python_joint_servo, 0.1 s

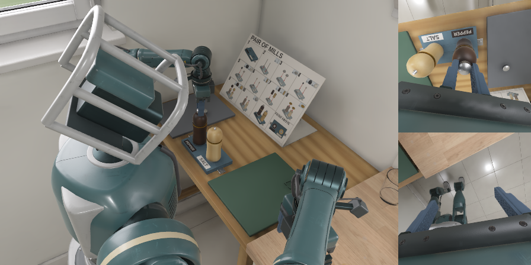R joints -15 130 35 122 -49 82 -133, 333 -250 325, 0 0 -100, 0 -100 0, 110. L joints 44 86 -39 113 -91 96 -164, 363 425 173, 0 0 -100, 18 98 0, 24. Torso joints 451. Base. Camera 15 -558 977, 25 71 -66, 95 -32 2
right.servo_j([-0.257, 2.272, 0.619, 2.135, -0.860, 1.424, -2.319])
right.gripper.move(0.110)
left.servo_j([0.775, 1.498, -0.689, 1.975, -1.587, 1.674, -2.867])
left.gripper.move(0.024)
torso.move(0.451)
base.move(0.000, 0.000, 0.000)

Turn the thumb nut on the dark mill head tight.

left.gripper.move(0.039)
